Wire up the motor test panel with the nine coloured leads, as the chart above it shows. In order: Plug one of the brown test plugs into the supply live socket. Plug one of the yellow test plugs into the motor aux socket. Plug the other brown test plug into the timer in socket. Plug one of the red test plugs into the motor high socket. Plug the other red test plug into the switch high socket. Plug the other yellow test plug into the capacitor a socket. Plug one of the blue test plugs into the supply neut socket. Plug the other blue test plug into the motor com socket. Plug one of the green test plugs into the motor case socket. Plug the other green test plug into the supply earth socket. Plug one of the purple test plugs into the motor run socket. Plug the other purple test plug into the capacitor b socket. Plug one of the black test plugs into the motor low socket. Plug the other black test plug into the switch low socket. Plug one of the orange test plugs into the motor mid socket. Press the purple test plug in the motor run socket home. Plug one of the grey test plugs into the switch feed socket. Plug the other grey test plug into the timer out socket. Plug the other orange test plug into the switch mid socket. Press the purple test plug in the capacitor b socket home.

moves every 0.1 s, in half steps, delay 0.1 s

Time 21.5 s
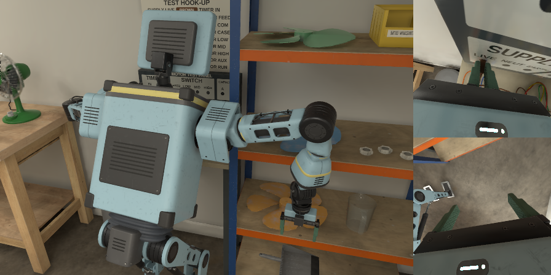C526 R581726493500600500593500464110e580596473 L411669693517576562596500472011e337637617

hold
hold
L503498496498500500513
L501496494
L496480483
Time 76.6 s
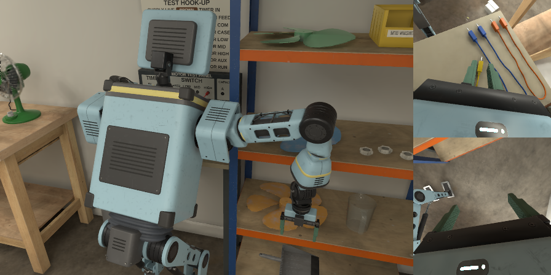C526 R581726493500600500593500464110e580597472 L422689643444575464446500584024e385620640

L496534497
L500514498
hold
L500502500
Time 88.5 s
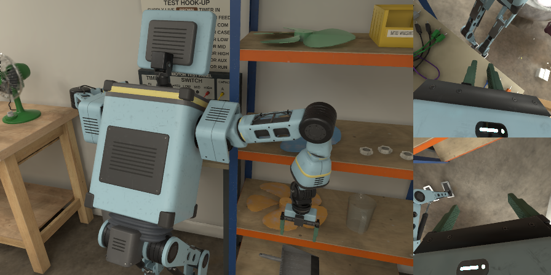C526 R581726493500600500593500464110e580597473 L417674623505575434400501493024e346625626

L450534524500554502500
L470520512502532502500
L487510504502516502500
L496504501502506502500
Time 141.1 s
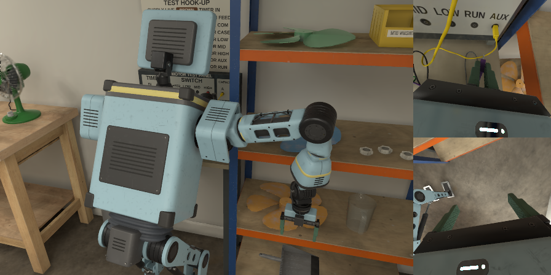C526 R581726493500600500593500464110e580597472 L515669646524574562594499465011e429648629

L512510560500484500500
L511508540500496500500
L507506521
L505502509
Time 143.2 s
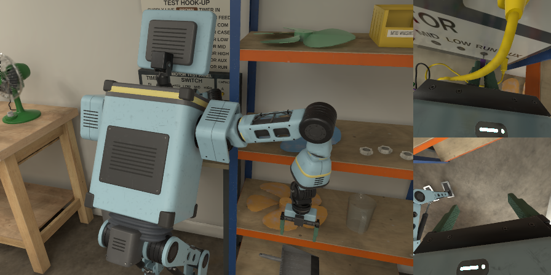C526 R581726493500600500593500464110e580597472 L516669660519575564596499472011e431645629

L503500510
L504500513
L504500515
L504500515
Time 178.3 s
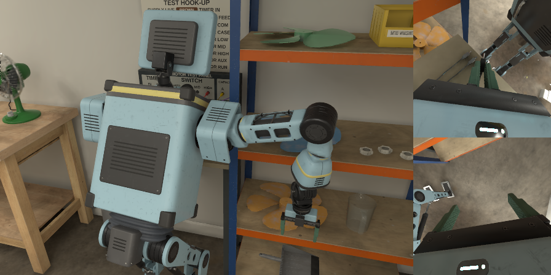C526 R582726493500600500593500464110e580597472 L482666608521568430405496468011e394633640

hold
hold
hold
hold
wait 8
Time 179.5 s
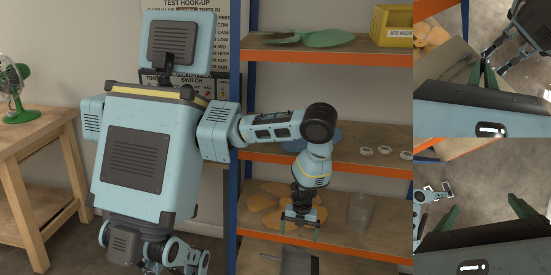C526 R582726493500600500593500464110e580597472 L482666608520568430405496468011e394633640

hold
hold
hold
hold
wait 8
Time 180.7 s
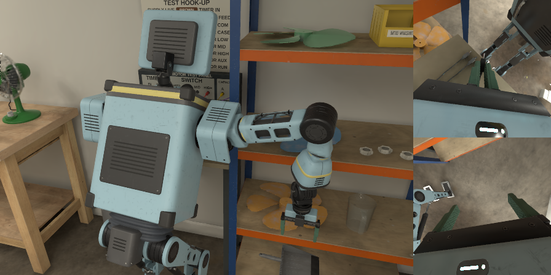C526 R582726493500600500593500464110e580597472 L482666608521568430405496468011e394633640

hold
hold
hold
hold
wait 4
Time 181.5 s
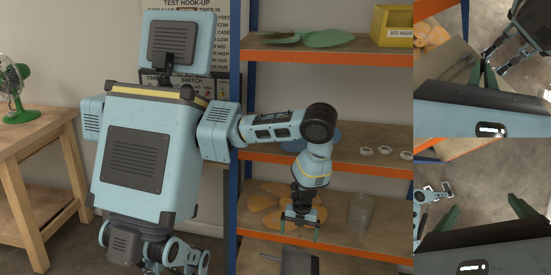C526 R582726493500600500593500464110e580597472 L482666608521569430405496468011e394633640

hold
hold
L500504498506498499500
L505508491508510497500e518494500
L508512485509520495500e530494500
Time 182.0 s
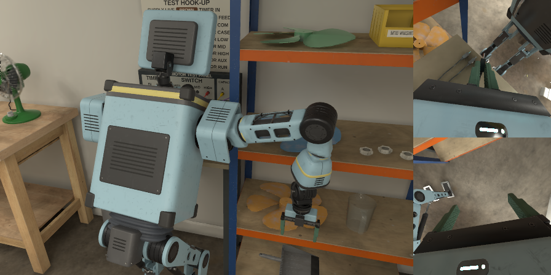C526 R581726493500600500593500464110e580597472 L483667607516570431403498475011e397633640

L510512483506526497500e541500497
L509512481506530497500e545500496
L509510477506534497500e549498495
L508508473504534499500e551498493
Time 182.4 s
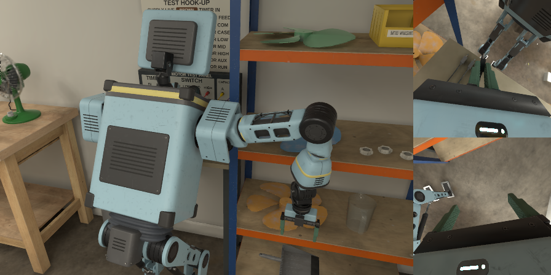C526 R581726493500600500593500464110e580597472 L485669602502573432400501498011e406633640

L506508473504532501500e547496492
L505508476504528499500
L503506480504524499500
L502502488502514500500
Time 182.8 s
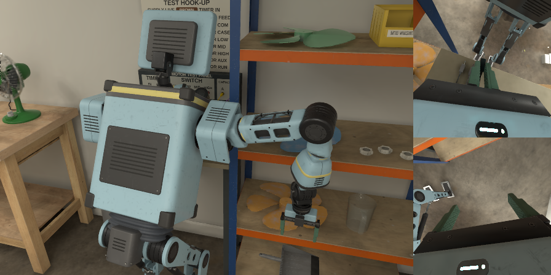C526 R582726493500600500593500464110e580597472 L486670598490575434401501516011e415632638

L501500494502506500500
L500500498
hold
hold
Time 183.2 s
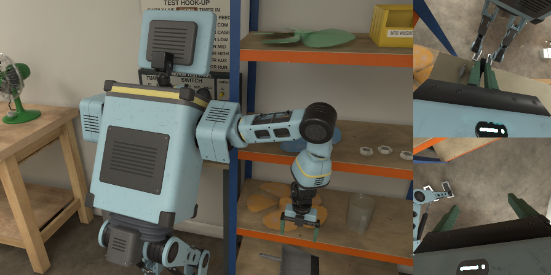C526 R581726493500600500593500464110e580597472 L486670597488575435402501519011e416632638

L504518497496502501500
L509534491492504501500
L514542488490504503500
L514544488492504503500
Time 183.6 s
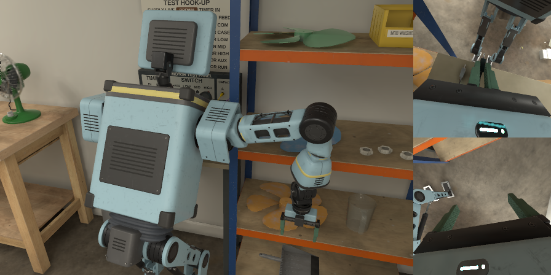C526 R582726493500600500593500464110e580597472 L488676595486572432402500521011e419637636

L512544483492504503500
L511542479492504501500e522526487
L508534469492504501500e518522488
L505524460494502501500e512520489
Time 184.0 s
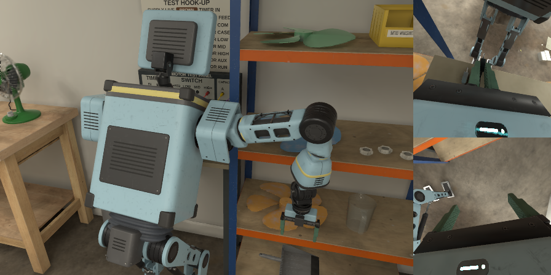C526 R582726493500600500593500464110e580597472 L490686589482567428403500524011e423643633

L500514454496500501500e507518493
L498510453496500501500e505514495
L498508457
L499504466498500500500
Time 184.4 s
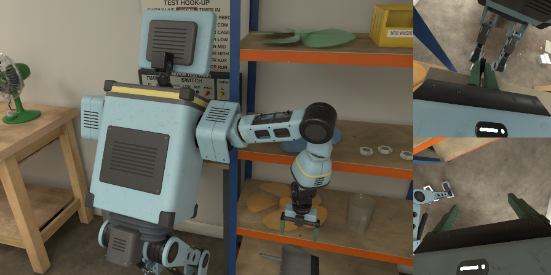C526 R582726493500600500593500464110e580597472 L490688581481565426403500524011e424647632

L499502480498500500500
L499500490
L501500496
hold
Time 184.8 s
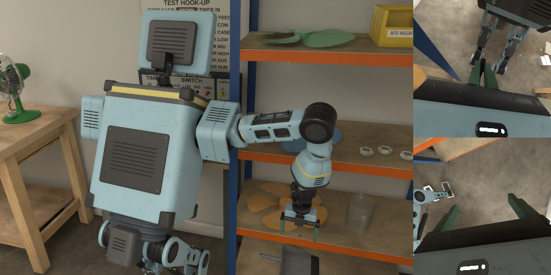C526 R582726493500600500593500464110e580597472 L490688578481564426403500524011e424648631

hold
hold
L501498506512500498500
L503498510525500493500
L503498510531500492500
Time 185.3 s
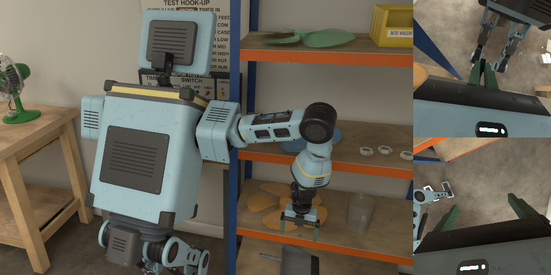C526 R582726493500600500593500464110e580597472 L490688579483571432403500525011e424645632

L503498510533500492500e503454510
L504498513535500493500e505450509
L504498515536500491500e507454505
L504498513534500490500e508458503
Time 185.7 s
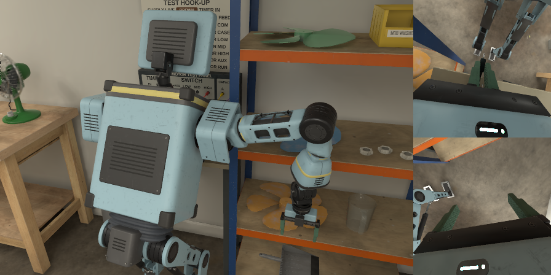C526 R582726493500600500593500464110e580597472 L491687582489589455403500524011e426635634

L502498512531500492500e508460501
L503498510529500494500
L503498508523500495500
L501500506515500496500
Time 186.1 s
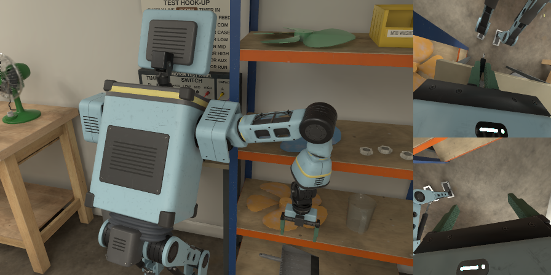C526 R582726493500600500593500464110e580597472 L492687584493596472403500524011e427628634

hold
L500500502502500500500
hold
hold
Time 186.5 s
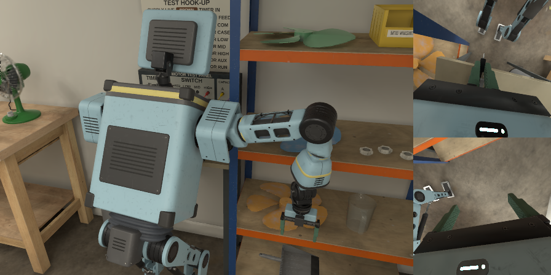C526 R582726493500600500593500464110e580597472 L492687584493597475403500524011e428627634

L498498500500498500500
L496494501498492500500
L496490503498488500500
L495490505498488500500
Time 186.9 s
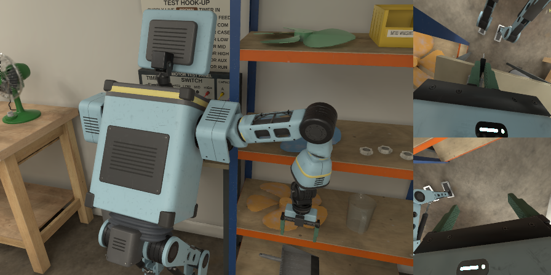C526 R581726493500600500593500464110e580597472 L491686585495596473402500518011e426626634

L497492504498488502500
L497492504496488501500
L495490505496488499500
L493490505496488499500
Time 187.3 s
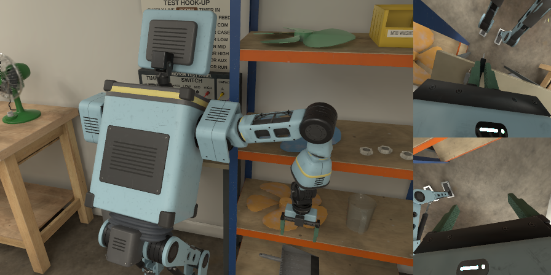C526 R582726493500600500593500464110e580597472 L490684586497596471401500510011e423626636

L496490503498488500500
L496492503498488502500
L496492503498488502500
L496492503496488499500
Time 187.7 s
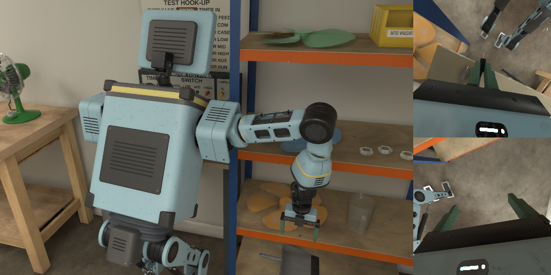C526 R582726493500600500593500464110e580597472 L489682586499595469400500501011e420626637

L495490505496488499500e487492504
L495490505498488500500
L496490503498488500500
L496492503498488500500
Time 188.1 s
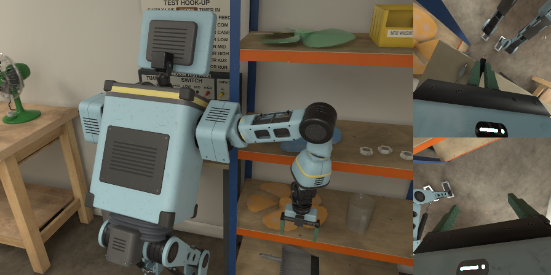C526 R582726493500600500593500464110e580597472 L488680587503594467400500491011e417624638

L495492505496488499500
L496490503496488499500
L496490503498488500500
L497490504498488500500
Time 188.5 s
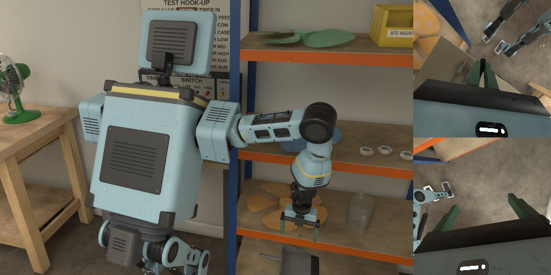C526 R582726493500600500593500464110e580597472 L487678588506594465401500483011e414624639

L497492506498488500500
L495492505496488499500
L493490505496488499500
L496490503498488500500
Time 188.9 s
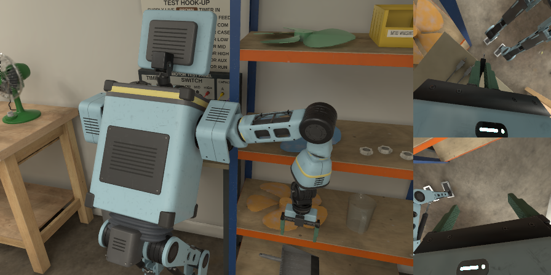C526 R582726493500600500593500464110e580597472 L486676589509593464403500474011e410624639

L497492504498488500500
L496492503498488500500
L496490503496488497500
L495490505496488497500
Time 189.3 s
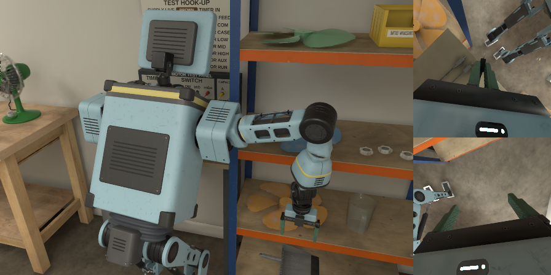C526 R582726493500600500593500464110e580597472 L485674590514592463406500465011e407623640

L495492505498488500500
L496492503498488500500e486490502
L496490503498488500500e484490502
L493492505496488499500e482494502
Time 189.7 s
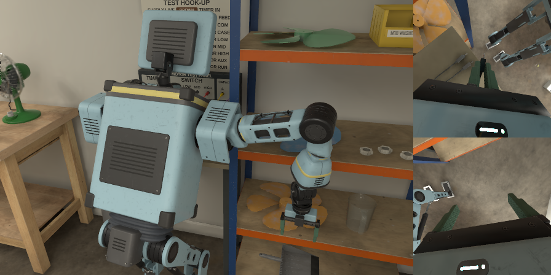C526 R582726493500600500593500464110e580597472 L484672591518591463410500456011e403622640

L496492503498490498500
L498496502498494500500
L500496502500496500500
L500500502500498500500
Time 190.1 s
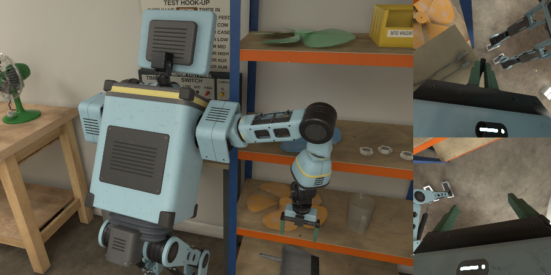C526 R582726493500600500593500464110e580597472 L484671592520591463412500452011e401621641

L500500500
hold
hold
L496492516498484500500
L489480535496464497500
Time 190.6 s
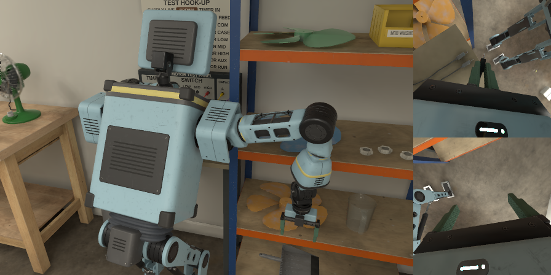C526 R582726493500600500593500464110e580597472 L483670593522591464415500448011e400621641

L482470556495444495500
L479462570493428493500
L477458578493420491500e407472489
L477456580495418491500
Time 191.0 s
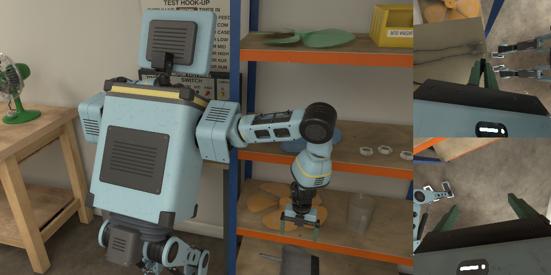C526 R581726493500600500593500464110e580597472 L479663607542587476450500413011e382617640

L477458580497418492500
L477458580499418490500
L475458579499418490500
L475456581501418490500e468470486
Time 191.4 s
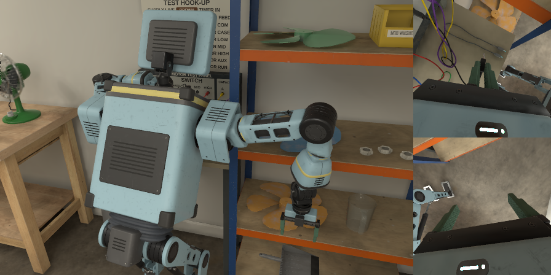C526 R581726493500600500593500464110e580597472 L474653624555583505510500400011e368612636

L475456581503416490500e485462488
L475458579505416491500
L475458579505418493500
L477456580507418493500
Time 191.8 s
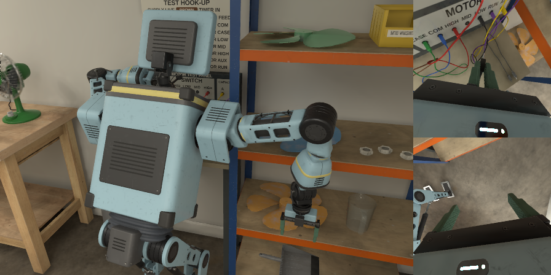C526 R581726493500600500593500464110e580597472 L468644642546579540565500424011e368605635

L479460584509420495500e544464504
L483468584508426497500e550466505
L494482586506448497500e544484506
L507500582504470499500e531502508
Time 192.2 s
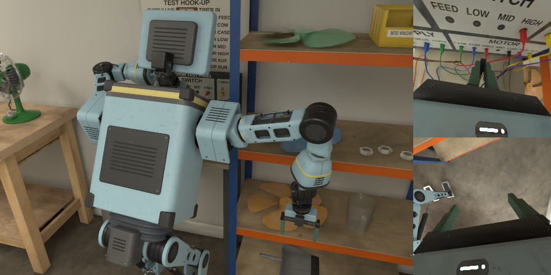C526 R582726493500600500593500464110e580597472 L465637660523575562594500466011e377599636

L512510562
L511508540
L507504521500500500500
L503504510
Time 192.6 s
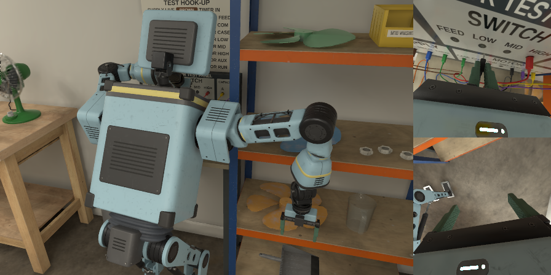C526 R581726493500600500593500464110e580597472 L467638670519574564596500472011e380601637

L501502504
hold
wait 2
L498498500
L494496501502500500500
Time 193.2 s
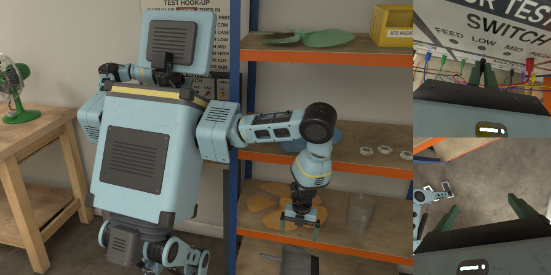C526 R582726493500600500593500464110e580597472 L467638670519574564596500472011e380601637

L494494501
L494494501
L494492501
L494494501502500500500
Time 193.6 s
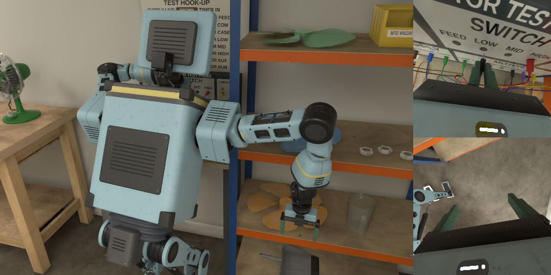C526 R582726493500600500593500464110e580597472 L466637671519574565596500472011e379601636

L497496506
L503498508
L505500511
L505500511
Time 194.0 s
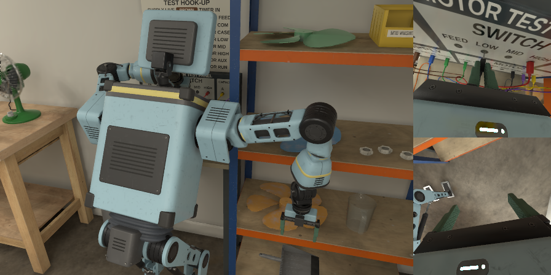C526 R582726493500600500593500464110e580597472 L466636672519573565596501472011e379601637

L503500510
L503500510
L504498513
L504498513
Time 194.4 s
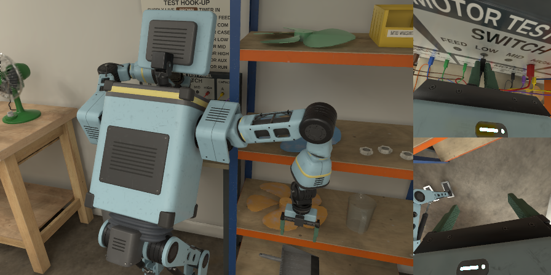C526 R581726493500600500593500464110e580597472 L466637674518574565596501472011e380601637

L504498515
L504498513
L506498517
L506498519
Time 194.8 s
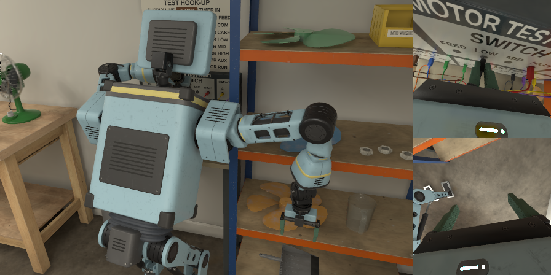C526 R581726492500600500593500464110e580597472 L467637676518574564596501472011e380601637

L506500517
hold
hold
L502498502e496494497
L500498498e494494497
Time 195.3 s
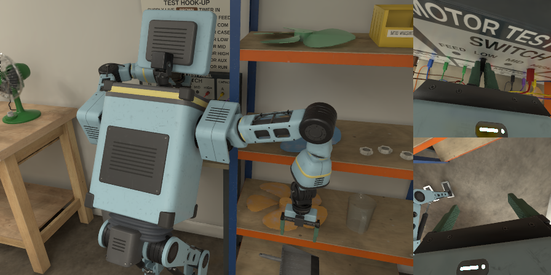C526 R581726492500600500593500464110e580597472 L467637676518574565596501472011e380601637

L501498496e494494497
Le496500499
hold
L501498496
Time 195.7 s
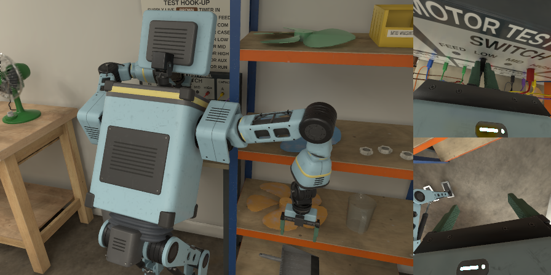C526 R581726493500600500593500464110e580597472 L467637676519573565596501472011e380601637

L501498496500500498513
L500498498
L498496498
L496484485
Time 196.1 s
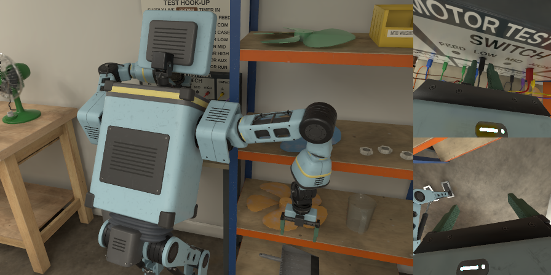C526 R582726492500600500593500464110e580597472 L467636676519573565596500472024e380601637

L490464466
L483444443
L478438426500504500500e478458481
L466466421500518502500
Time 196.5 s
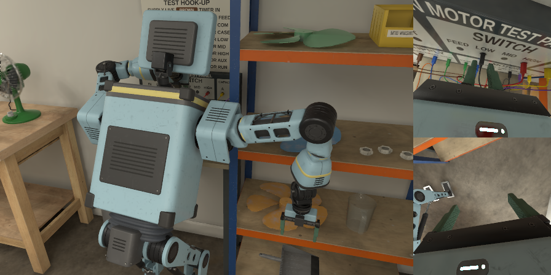C526 R582726493500600500593500464110e580597472 L464626664520573565596500471024e376595634

L452504425498538502500
L440536448498560500500
L436548467498576500500
L440550478498578500500
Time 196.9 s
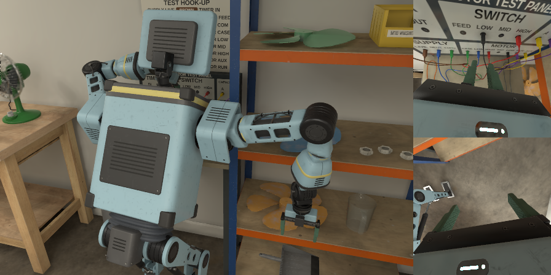C526 R581726493500600500593500464110e580597472 L452631652544574552576500436024e352604627

L448544481498572500500
L452540483500566500500
L452538485500562500500
L452538485500562500500
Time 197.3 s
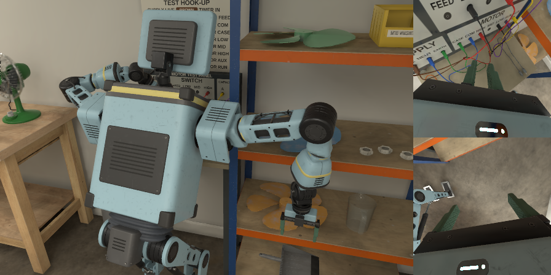C526 R582726493500600500593500464110e580597472 L441640648563574524536500407024e334616615

L454538484500562500500
L454538484500562500500
L452540483500564500500
L446544481500572500500
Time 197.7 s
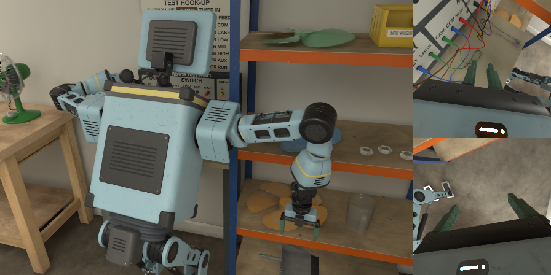C526 R582726493500600500593500464110e580597472 L432647646568574497496500400024e329621610

L441548476500578500500
L434550465500582502500e510508513
L428552450502586502500e512506514
L425550442502586500500e511508512
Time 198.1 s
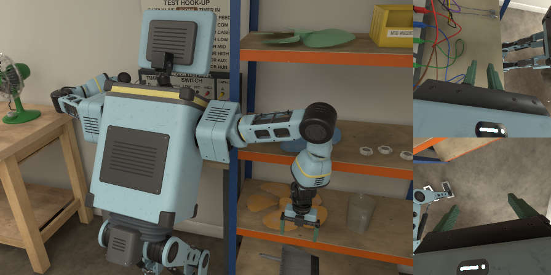C526 R581726493500600500593500464110e580597472 L418657639555574461442500419024e330623611

L423552439500586502500e507510509
L426554454500588502500
L429554470502588502500
L440552498502586502500
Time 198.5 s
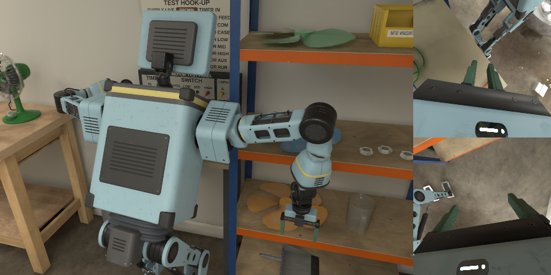C526 R581726493500600500593500464110e580597472 L402668628521574436405500470024e333626615

L450550524502582502500
L462540527502564502500e540508536
L474526517502544502500
L485514506502524500500
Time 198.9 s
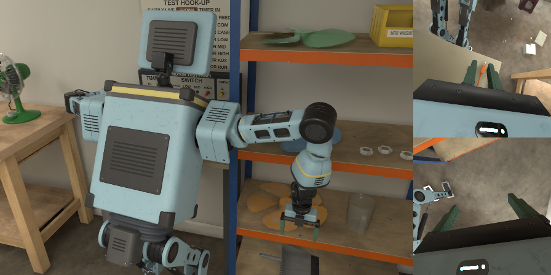C526 R582726493500600500593500464110e580597472 L393677632486574434402500521024e340628621

L494508501502510500500
hold
hold
L500520498500502502500
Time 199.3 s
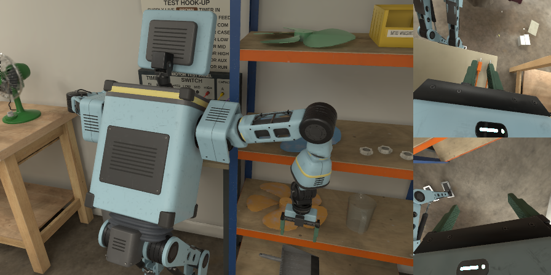C526 R582726493500600500593500464110e580597472 L391679632481574436404500528024e340629621

L499540496
L497556494500504500500
L495560491
L497552494
